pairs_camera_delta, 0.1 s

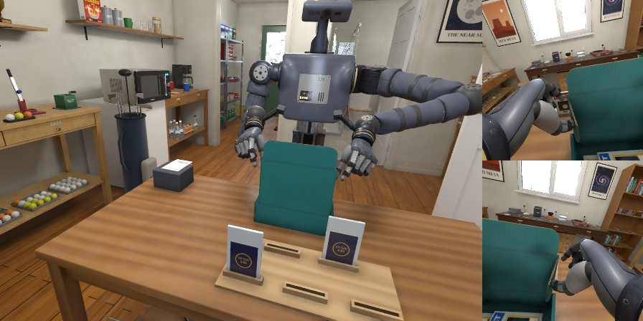R 55 10 793, 23 94 -25, -51 -10 -85, 30, tips 15 16 125, 15 77 125, 7 44 74, -10 40 66, -21 39 60. L 273 43 728, -56 83 -1, 2 3 100, 31, tips 15 -14 125, 15 -77 125, 7 -44 75, -10 -40 66, -21 -39 60. Base. Camera 477, 3 -94 -35

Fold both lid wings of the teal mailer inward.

R: position x=+0 y=+1 z=+0 rotation rx=+0.9 ry=+0.5 rz=-0.7 grip=+1 thumb thumb_x=+2 thumb_y=-1 thumb_z=+0 index index_x=+0 index_y=+0 index_z=+0 middle middle_x=+0 middle_y=+0 middle_z=+0 little little_x=+1 little_y=+0 little_z=+0 | L: position x=+0 y=+0 z=-1 rotation rx=+1.2 ry=+0.3 rz=+0.1 grip=+1 thumb thumb_x=+3 thumb_y=+1 thumb_z=+0 index index_x=+0 index_y=+0 index_z=+0 middle middle_x=+0 middle_y=+1 middle_z=+0 ring ring_x=+0 ring_y=+0 ring_z=-1 little little_x=+0 little_y=-1 little_z=-1 | base forward=+0 left=+0 turn_left=+0.0
